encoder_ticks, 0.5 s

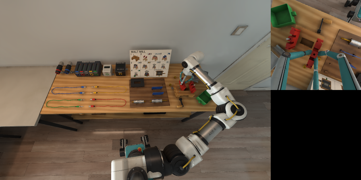R joints 125 64 -111 90 99 -98 -52, 592 -505 183, -4 -7 -100, 24 97 -8, 16, tips 0 -21 200, 9 6 198, -10 6 198. Torso joints 254. Base. Camera 151 -19 979, 47 -6 -88, -13 -99 -1
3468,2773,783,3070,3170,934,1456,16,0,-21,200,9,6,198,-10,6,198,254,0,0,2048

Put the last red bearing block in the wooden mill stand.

3437,2784,754,3093,3153,993,1465,1,0,-5,195,8,-4,196,-6,-5,195,254,0,0,2048
